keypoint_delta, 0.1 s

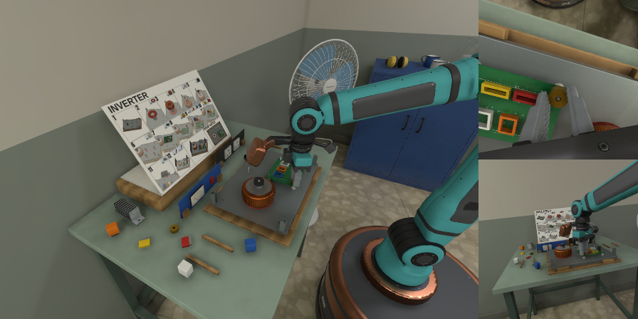R 175 497 586, 0 100 0, 2 0 -100, 22. Base. Camera 1385, -1 58 82, 100 1 0

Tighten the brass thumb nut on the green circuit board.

R500499500517500486482500517 B500500500
